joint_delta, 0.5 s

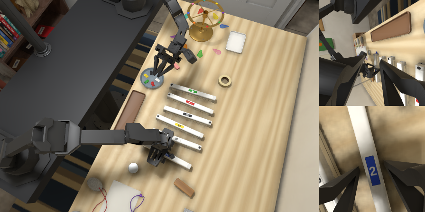R joints 31 48 62 -10 59 -143, 577 -192 18, 24 -2 -97, -3 -100 1, 44. L joints 32 25 90 68 59 -28, 418 55 181, -13 -86 -50, 36 43 -83, 28. Camera 619 -329 930, -17 33 -93, 90 44 -1

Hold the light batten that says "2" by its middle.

R500502500498499503467
